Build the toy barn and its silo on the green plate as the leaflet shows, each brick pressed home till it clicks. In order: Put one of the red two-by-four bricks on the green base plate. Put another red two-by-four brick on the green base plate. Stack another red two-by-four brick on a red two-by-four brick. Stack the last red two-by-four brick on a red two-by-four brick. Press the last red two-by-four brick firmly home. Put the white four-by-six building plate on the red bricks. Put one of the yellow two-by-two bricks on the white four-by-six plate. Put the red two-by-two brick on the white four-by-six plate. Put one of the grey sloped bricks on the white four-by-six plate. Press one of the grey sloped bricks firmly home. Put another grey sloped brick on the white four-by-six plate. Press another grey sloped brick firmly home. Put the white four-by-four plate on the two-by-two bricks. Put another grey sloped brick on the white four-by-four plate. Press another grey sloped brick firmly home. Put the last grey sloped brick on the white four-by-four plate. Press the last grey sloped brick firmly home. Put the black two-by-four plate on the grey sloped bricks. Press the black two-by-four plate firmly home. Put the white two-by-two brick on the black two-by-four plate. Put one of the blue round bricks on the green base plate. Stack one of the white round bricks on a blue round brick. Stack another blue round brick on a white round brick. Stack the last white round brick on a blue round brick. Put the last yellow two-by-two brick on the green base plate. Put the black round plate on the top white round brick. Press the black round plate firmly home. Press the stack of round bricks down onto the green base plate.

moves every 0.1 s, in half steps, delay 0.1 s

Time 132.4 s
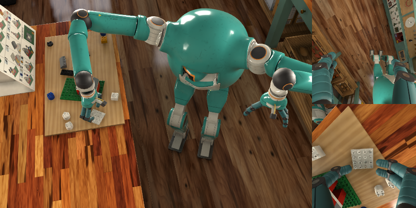C556 R432824460500600500460500409051t500465632i512533633m488534633e423756534 L606781424500600500404500529126t500575645i512426647m488426647e670758442

hold
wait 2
R501510502
R503520503
R504532505
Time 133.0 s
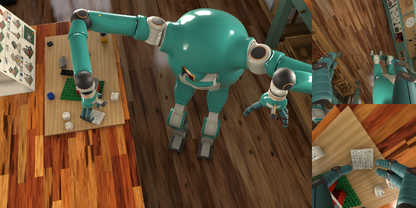C556 R432825460500600500460500409051t500465632i512533633m488534633e423756534 L606781424500600500404500529126t500575645i512426647m488426647e670758442

R503540503
R501534502
R500522500
R500514500
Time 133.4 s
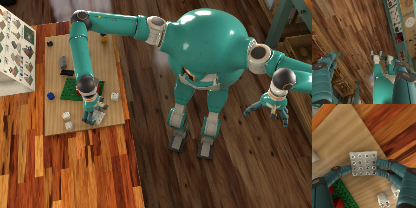C556 R433832460501600500460500409051t500465632i512533633m488534633e422757533 L606781424500600500404500529126t500575645i512426647m488426647e670758442

R500510500t500504498i500496498m500496498
R500506500t500505498i500495498m500495498
R501506502m500500499
Rt500501500i500500501m500499500
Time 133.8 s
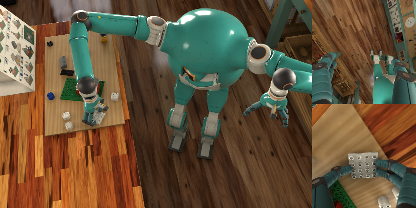C556 R433834460500600500460500409049t500466631i512532631m488532632e422757532 L606781424500600500404500529126t500575645i512426647m488426647e669758442

Rt500503500i500499500m500497500
hold
Rm500497500
Ri500498500
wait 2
R500502500
R500496500
R500488500
R500480500t500503499i500498499m500498499
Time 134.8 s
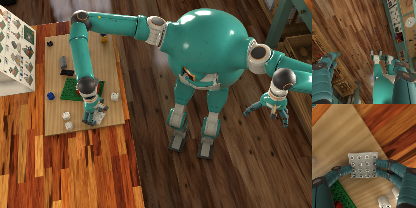C556 R433834460500600500460500409048t500467631i512532632m488532632e422757533 L606781424500600500404500529126t500575645i512426647m488426647e670758442

R500474500
R501466502
R497458509501498502500
R492450521501496502500
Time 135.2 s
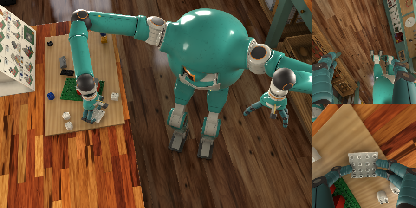C556 R433829461501600500460500409048t500467631i512532631m488532631e422756534 L606781424500600500404500529126t500575645i512426647m488426647e670758442

R484444549500488500500
R474444579501482497500
R469450602502478499500
R467458609500476500500
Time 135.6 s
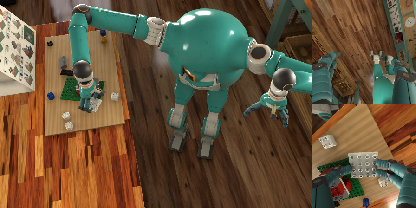C556 R429817471500600500467500406048t500467631i512532631m488532631e422758546 L606781424500600500404500529126t500575645i512426647m488426647e670758442

R469468602500476500500
R473478588502480499500
R478492565502484499500
R485504545502490499500
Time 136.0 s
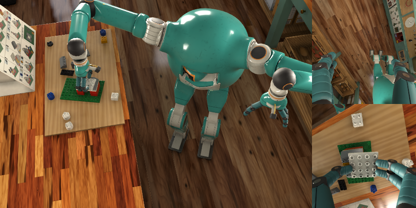C556 R423810492500600499483499401048t500467631i512532631m488532631e425766566 L606781424500600500404500529126t500575645i512426647m488426647e670758442

R493514523503494501500
R498518507
R500514500
hold
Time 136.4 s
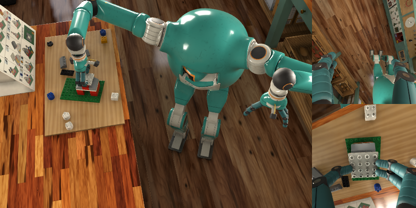C556 R421812498500600500488500401048t500467631i512532631m488532631e427769571 L606781424500600500404500529126t500575645i512426647m488426647e670758442

R500502500
hold
hold
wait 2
R500506500498498501500
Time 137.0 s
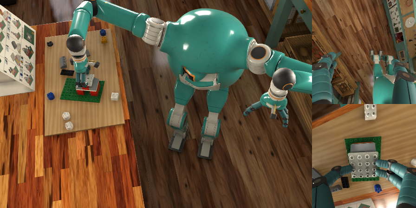C556 R421813498500600500488500401048t500467631i512532631m488532631e427769571 L606781424500600500404500529126t500575645i512426647m488426647e669758442

R498512501496496501500
R498514501
R500512500
R502510499
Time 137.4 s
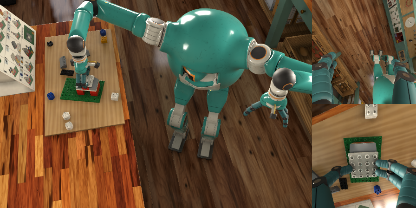C556 R420815498499600499490498401048t500467631i512532631m488532631e427769573 L606781424500600500404500529126t500575645i512426647m488426647e669758442

hold
R500504500
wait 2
R500510500496500499500t500505498i500496500m500497500
R500514500491500499500t500507497i500495499m500495499e508506520
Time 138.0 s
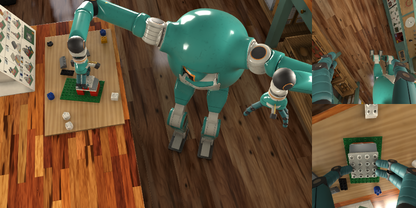C556 R421816498499600498490498401048t500466631i512532631m488532631e427770573 L606781424500600500404500529126t500575645i512426647m488426647e670758442

R500518500489500499500m500495500e511506522
R500522500488500502500t500507499
R500522500492500500500t500507501m500494499
R499524498t500505502m500495499
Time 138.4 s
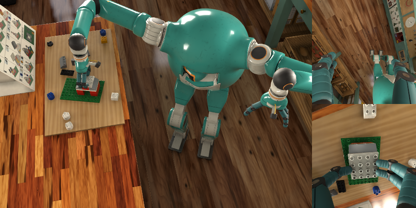C556 R421816498498599490490490401049t500467627i512533631m488533631e429771577 L606782424500600500404500529126t500575645i512426647m488426647e669758442

R499524498t500504502i500496499m500496499
Rt500503503i500497500
Rt500502503i500498500m500498501
hold
R499522498501500497500t500501503i500499500m500499501
R499522498511500496500
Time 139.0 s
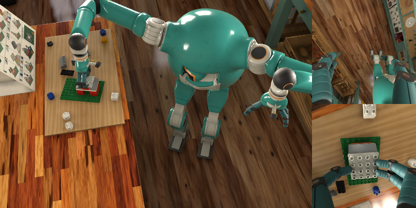C556 R421817498498599490490490401049t500466627i512533631m488533630e430772578 L606781424500600500404500529126t500575645i512426647m488426647e669758442

R499524496522500495500t500500503
R499524496527500494500
R499522498528500495500t500503502i500498502m500498502
R500522500520500496500t500506500i500498502m500498502
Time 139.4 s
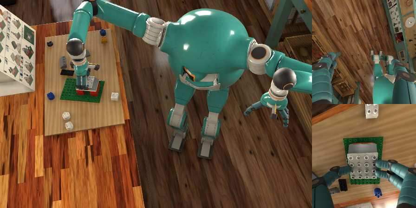C556 R421817498501600504490504401049t500465629i512531628m488531628e427768571 L606781424500600500404500529126t500575645i512426647m488426647e669758442

R499522504506500498500i500498502
R500522506484500501500
R500522508469500501500
R499522504475500501500
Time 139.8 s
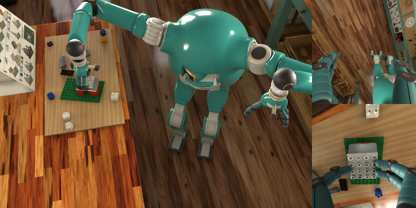C556 R421817498500600500490500400050t500465628i512532630m488532629e426768570 L606782424500600500404500529126t500575645i512426647m488426647e669758442

R500522500492500500500
R499520498514500498500t500503503i500497500
R499520496526500496500m500497500
R499520498522500495500t500502503i500498501m500498501
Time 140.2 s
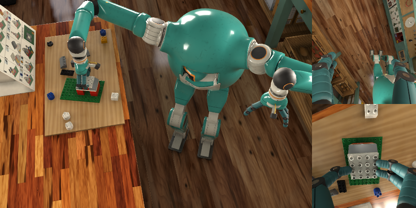C556 R421817498500600499490499400050t500465629i512532629m488532629e428770574 L606781424500600500404500529126t500575645i512426647m488426647e669758442

Rt500505501i500498502m500498502
Rt500507500i500498502m500498502
R499522504504500499500
R499520504t500505500
R499510504t500502500i500499501m500499501
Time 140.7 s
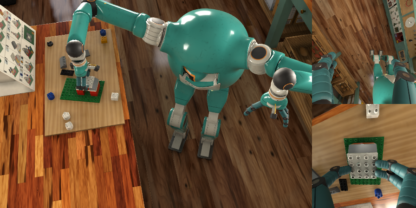C556 R421817497501600505490505401049t500464630i512531628m488531628e426768569 L606781424500600500404500529126t500575645i512426647m488426647e669758442

R499498504t500499500i500500501m500500501
R499480504t500498502i500502503m500502503
R501462502t500496504i500503505m500503505
R502460499t500498504i500503505m500503505e498490494
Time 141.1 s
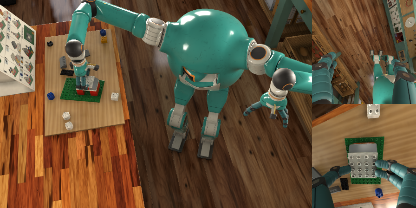C556 R420816498502600506490506401050t500464631i512531630m488531630e426768569 L606781424500600500404500529126t500575645i512426647m488426647e669758442

R499470498i500503504m500503504
R500486500t500501501
R500496500
Rt500501500
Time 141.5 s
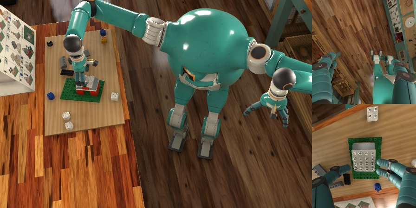C556 R420809498502600506490506401056t500462635i512535635m488535635e426766568 L606781424500600500404500529126t500575645i512426647m488426647e670758442

Rm500500501
hold
Rt500495504i500505504m500505504
Rt500483510i500517510m500517510
Rt500472511i500529511m500529511
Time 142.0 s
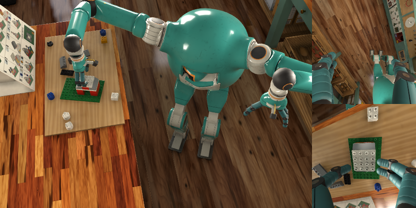C556 R421809498502600506490506401058t500462636i512537636m488537637e426766568 L606781424500600500404500529126t500575645i512426647m488426647e670758442

Rt500470506i500526507m500526507
Ri500521501m500521501
Rt500489499
Rt500496499
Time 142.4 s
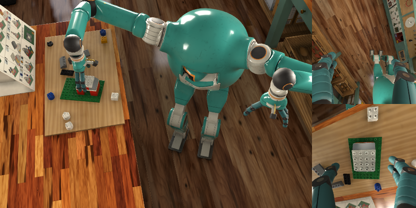C556 R421809498502600506490506401123t500429646i512569647m488569647e426766568 L606781424500600500404500529126t500575645i512426647m488426647e670758442

hold
R501500502t500504500i500494500m500495500
R497498511500506500500t500512500i500487500m500487500
R495494523500514500500t500512500i500487500m500488500
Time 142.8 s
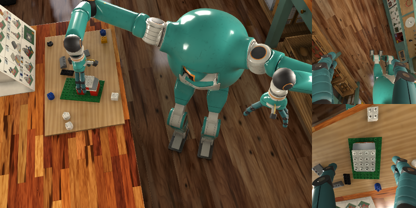C556 R421809498502600506490506401126t500426646i512572646m488573647e426766568 L606781424500600500404500529126t500575645i512426647m488426647e670758442

R488494548498526501500t500510500i500488500m500489500e520506544
R483494572496538501500t500507500i500488500m500489500e534504569
R479496593496550501500t500505500i500487500m500488500e547506584
R475498602497556503500t500505499i500489500m500489500e554516586
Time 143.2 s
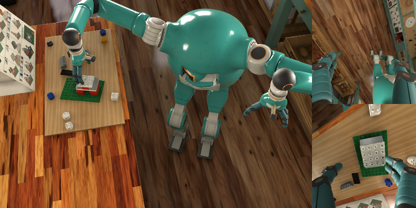C556 R419808505502600505476505403102t500439646i512558646m488559647e430768577 L606782424500600500404500529126t500575645i512426647m488426647e669758442

R473502609499560503500t500507499i500495500m500495500
R473506609499560503500t500508500i500497500m500495500
R475512606499558503500t500509500
R476518606499558504500t500504501i500493500m500493500
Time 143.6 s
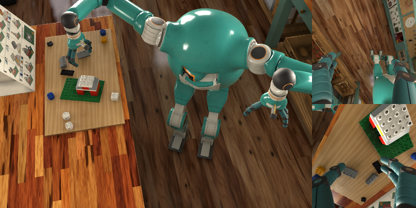C556 R412808530502600501434502425082t500448645i512546646m488548647e442772595 L606781424500600500404500529126t500575645i512426647m488426647e669758442

R478524597499552504500t500500499i500499500m500499500
R481530581499544504500t500501500i500498500m500498500
R486536557501532502500t500513499i500492500m500491499
R492540534501520502500t500503500i500502500m500501500
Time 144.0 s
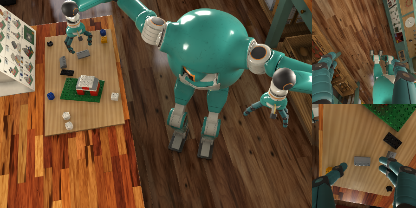C556 R408812549500600499412499452075t500451645i512543646m488544647e455776606 L606781424500600500404500529126t500575645i512426647m488426647e669758442

R496534514
R499522503t500495500m500506500
R499512498
R500506500
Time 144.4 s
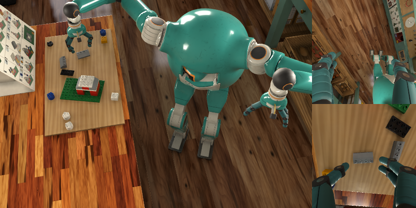C556 R406820555498600499407498463072t500455645i512544646m488544647e458780608 L606781424500600500404500529126t500575645i512426647m488426647e669758442

hold
hold
hold
R500510500
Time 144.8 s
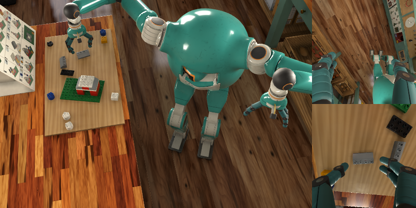C556 R406821555498600499407498463074t500454645i512545646m488545646e458780608 L606781424500600500404500529126t500575645i512426647m488426647e669758442

R501524502
R503538501
R503544501
R501536502
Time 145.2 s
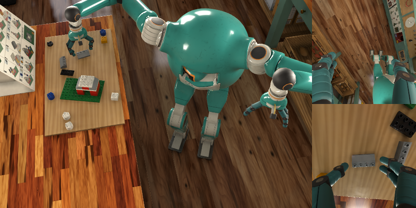C556 R406825555498600500407498463074t500454645i512545646m488545646e459782608 L606781424500600500404500529126t500575645i512426647m488426647e669758442

R501524502
R500514500
R500508500
R500504500
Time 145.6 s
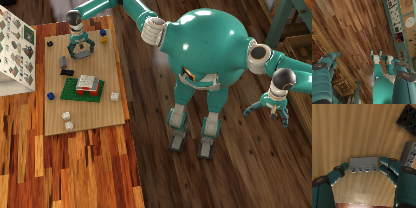C556 R406831556498600499407498463074t500454645i512545646m488545646e460785608 L606781424500600500404500529126t500575645i512426647m488426647e669758442

hold
Rt500505500i500496500m500496500
Ri500495500m500489500
Rt500505500i500495500m500495500
Rt500505500i500495500m500495500
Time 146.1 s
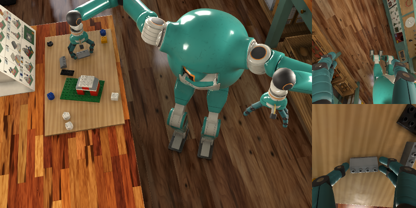C556 R406832556498600499407498463067t500457645i512542646m488541646e460785609 L606781424500600500404500529126t500575645i512426647m488426647e669758442

Rt500505500i500495500m500496500
Rt500499500i500495500m500499500
Rt500506500m500495500
Rt500518497i500488498m500487498
Rt500530492i500481496m500479495
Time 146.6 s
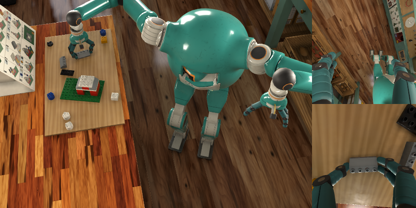C556 R406832556498600499407498463061t500459646i512537647m488538647e460785609 L606781424500600500404500529126t500575645i512426647m488426647e669758442

Rt500531491i500478495m500477495
Ri500477495m500475494
Rt500528492i500478495m500477495
Rt500526493i500479496m500478496
Rt500525494i500480496m500479496
Rt500524494
Ri500481496m500480496
R500494500
R500488500i500481497
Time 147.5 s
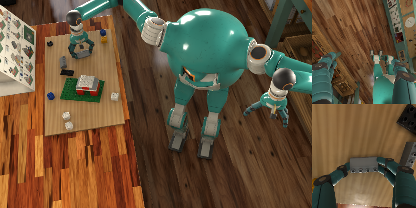C556 R406832556498600499407498463058t500462645i512537646m488537646e460785609 L606781424500600500404500529126t500575645i512426647m488426647e669758442

R500480500
R500470500
R501456496500498500500
R504446486500494500500
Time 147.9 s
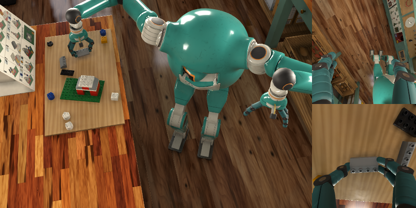C556 R406828556498600499407498463058t500462645i512537646m488537646e460783608 L606781424500600500404500529126t500575645i512426647m488426647e669758442

R511442463500480500500
R518442436499466498500
R524448409499452498500
R530458394500446500500
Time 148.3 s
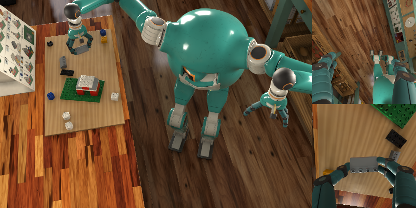C556 R409815548498600499413498450058t500462645i512537646m488537646e455777605 L606781424500600500404500529126t500575645i512426647m488426647e669758442

R532466387500442500500
R533470385500438500500
R534478387499440498500
R534482387499440498500t500523495i500482497
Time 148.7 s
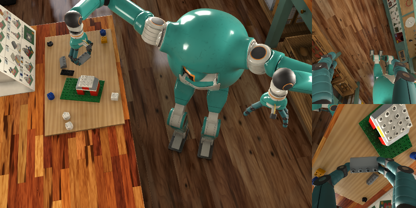C556 R415808528499600499437498422058t500462645i512537646m488537646e440772593 L606781424500600500404500529126t500575645i512426647m488426647e669758442

R529490399500446500500
R524496415498456501500
R517502440497468499500
R512508458497478499500
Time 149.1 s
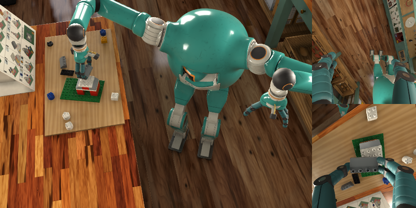C556 R422805503499600499478499403058t500462645i512537646m488537646e429767576 L606781424500600500404500529126t500575645i512426647m488426647e669758442

R506516479500488500500
R502518493
R500512500
R500506500498502501500
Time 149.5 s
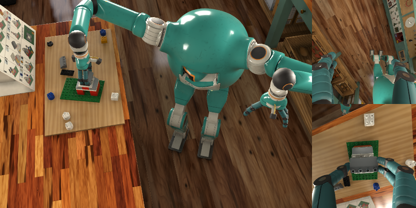C556 R424808497500600499489499401058t500462645i512537646m488537646e427766571 L606781424500600500404500529126t500575645i512426647m488426647e669758442

hold
hold
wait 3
R499508504500498500500
R500514506500496500500
